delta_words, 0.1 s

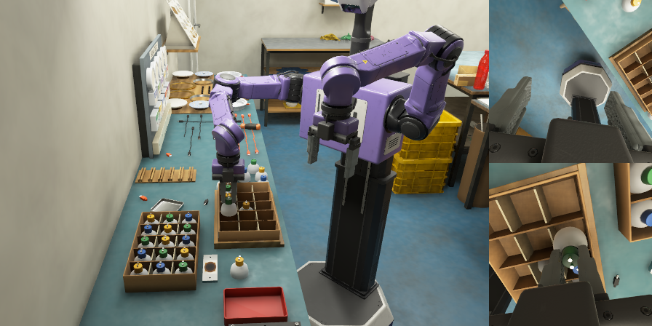R -43 660 1103, 0 100 0, -100 0 0, 21. L 209 440 892, 0 100 0, -70 0 71, 94. Base. Camera 778, 0 44 90, 100 -1 0

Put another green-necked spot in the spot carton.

R left 1 down 19 close 4 L right 0 B500500500
